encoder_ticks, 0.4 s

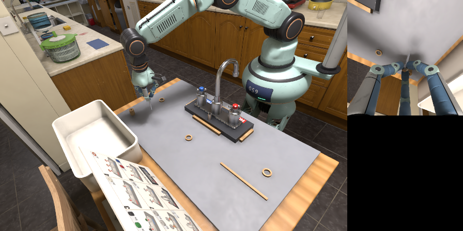R joints 16 50 57 -8 71 -9, 605 -219 1007, -8 -14 -99, 99 -9 -7, 9, tips 0 -12 146, 11 6 146, -12 7 146. Torso joints 314. Base. Camera 896 406 1472, -41 -63 -66, -77 62 -12
2235,2618,2699,1957,2853,1946,9,0,-12,146,11,6,146,-12,7,146,314,0,0,2048

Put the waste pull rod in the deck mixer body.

2193,2572,2777,1995,2911,2320,0,0,-4,142,1,1,140,-1,1,140,314,0,0,2048
